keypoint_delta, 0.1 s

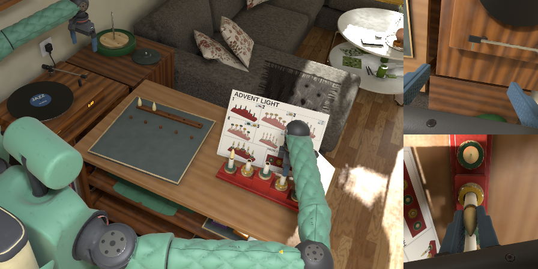R 401 1208 1096, 0 100 0, -24 0 -97, 18. L -481 1070 1708, 0 100 0, -87 0 49, 110. Camera 1361, 4 69 73, 100 -6 0

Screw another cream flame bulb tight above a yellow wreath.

R500500500510500485491499515 L500500500
